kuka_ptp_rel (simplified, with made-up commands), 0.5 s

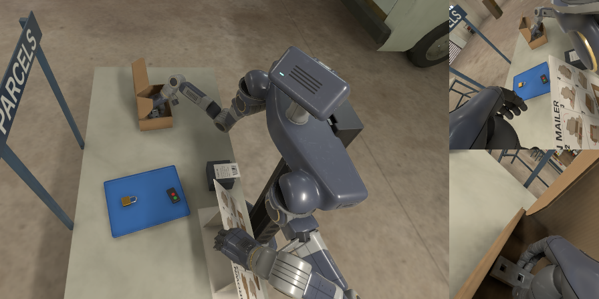R joints 71 31 -28 71 43 -75 -52, 440 -521 31, 0 0 -100, 99 10 0, 26, tips 13 25 124, 24 66 125, 7 67 125, -10 43 56, -22 42 51. L joints 105 82 -44 119 132 -104 -30, 240 302 378, 0 0 -100, -50 86 0, 61, tips 15 -9 124, 21 -85 125, 4 -85 125, -13 -85 122, -27 -87 109. Torso joints 598. Base. Camera 418 474 1117, -22 -55 -80, -97 18 15

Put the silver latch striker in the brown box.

R: PTP_REL {A1 -0.24, A2 -0.62, A3 0.06, A4 -1.54, A5 0.00, A6 1.67, A7 -1.22}
R: GRIP(13.6)
R: SET_thumb({thumb_x -2.7, thumb_y -24.0, thumb_z 7.0})
R: SET_index({index_x 1.7, index_y 12.7, index_z 3.7})
R: SET_middle({middle_x 0.1, middle_y 10.4, middle_z 3.7})
L: GRIP(60.8)
